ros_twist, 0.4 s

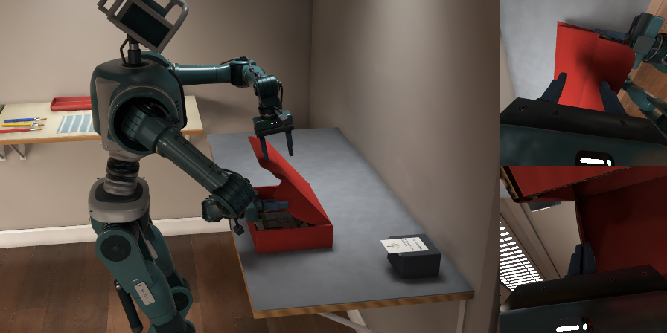R 434 -145 154, 100 4 1, -4 100 -1, 3. L 430 -65 279, 17 0 -98, -98 -2 -17, 63. Base. Camera 122 -1897 996, 11 92 -38, 99 -12 -1

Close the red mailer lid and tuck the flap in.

right_twist: {linear: {x: 0.000, y: 0.001, z: -0.001}, angular: {x: 0.00, y: 0.00, z: 0.00}}
right_gripper: {position: 0.000}
left_twist: {linear: {x: 0.019, y: 0.000, z: -0.100}, angular: {x: 0.00, y: 0.00, z: 0.00}}
left_gripper: {position: 0.064}
cmd_vel: {linear: {x: 0.000, y: 0.000}, angular: {z: 0.000}}
